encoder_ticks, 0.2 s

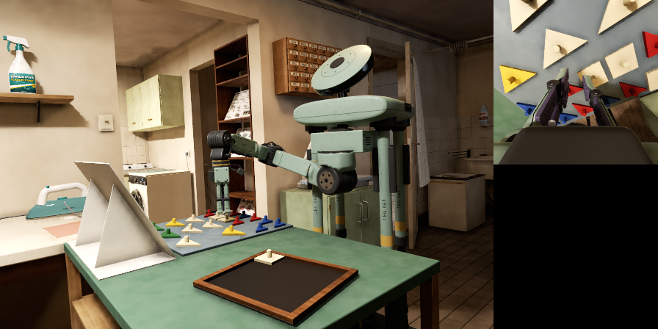R joints 109 103 -73 113 -71 100 -126, 498 -324 69, 0 1 -100, -73 -69 -1, 24. Torso joints 580. Base. Camera 1391 474 294, -79 -61 -6, -60 80 -5
3290,3220,1221,3338,1244,3185,620,24,580,0,0,2048

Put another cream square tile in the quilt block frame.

3351,3236,1194,3302,1236,3169,557,24,581,0,0,2048
